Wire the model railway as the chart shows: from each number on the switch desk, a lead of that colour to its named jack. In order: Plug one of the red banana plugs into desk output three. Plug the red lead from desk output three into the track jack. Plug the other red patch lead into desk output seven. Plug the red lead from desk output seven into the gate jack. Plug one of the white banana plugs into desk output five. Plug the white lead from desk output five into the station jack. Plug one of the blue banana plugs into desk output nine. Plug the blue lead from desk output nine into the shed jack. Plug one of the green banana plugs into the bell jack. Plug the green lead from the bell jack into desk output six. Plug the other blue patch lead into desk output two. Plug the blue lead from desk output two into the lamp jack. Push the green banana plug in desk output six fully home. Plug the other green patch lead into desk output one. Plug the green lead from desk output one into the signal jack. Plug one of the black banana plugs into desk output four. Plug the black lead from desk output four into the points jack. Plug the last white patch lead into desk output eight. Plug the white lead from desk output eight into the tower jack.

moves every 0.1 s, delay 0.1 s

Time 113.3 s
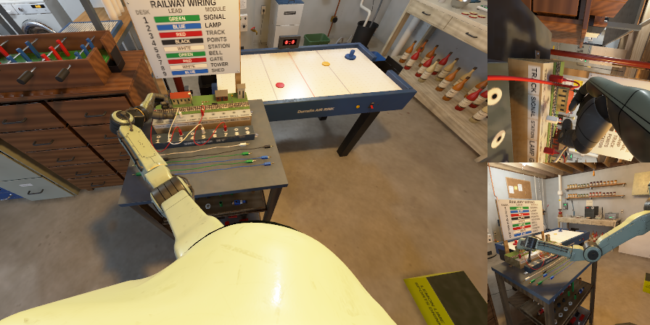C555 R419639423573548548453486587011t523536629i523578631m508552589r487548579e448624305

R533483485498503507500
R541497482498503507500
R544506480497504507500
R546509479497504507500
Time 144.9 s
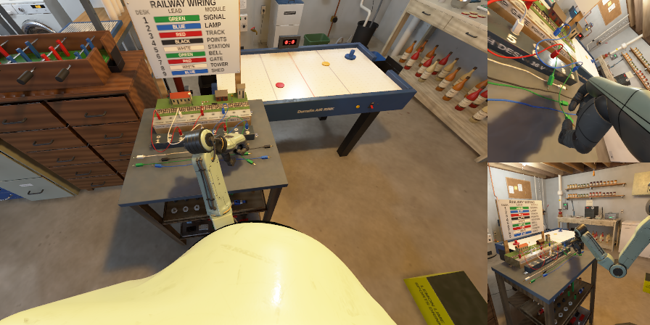C555 R496656365530595492546493589011t522535629i524578631m508553589r487548580e489659279

R538504506498508490500
R522503503499505494500
R508501501500502497500
hold
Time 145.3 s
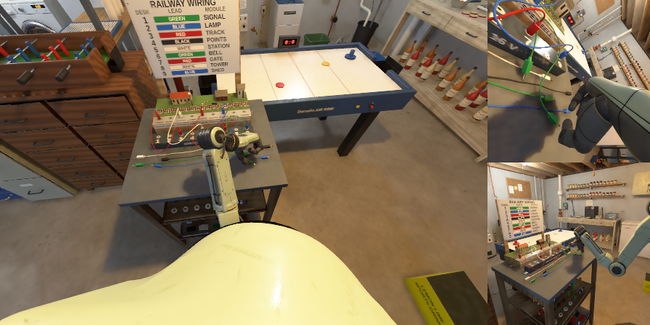C555 R510657366538591486554490584011t522535629i524578631m508553589r487548580e492659281

hold
R488496506503506499500t500498500i500502500
R476493513506512499500
R467496521507513498500
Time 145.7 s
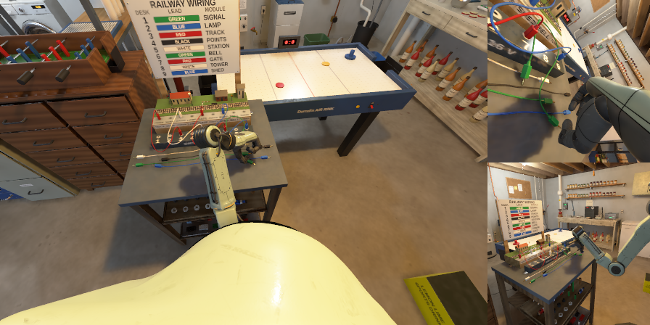C555 R506656368539591487559487580012t522535629i524579631m508553589r487548580e490658282

R463501527506513498500t500499500
R466507530506513499500
R471512530507512499500
R478515526507512499500
